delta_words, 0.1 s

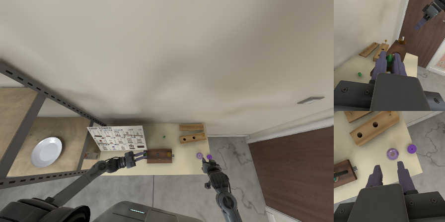R 266 815 -2, 8 91 41, 98 0 -19, 33. L -149 805 37, 94 8 32, 32 0 -95, 15. Base. Head 11 66. Camera 1083, 0 91 41, 100 0 0

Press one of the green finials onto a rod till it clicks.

R right 1 L down 9 tipleft 1 close 15 B500500500 E499500
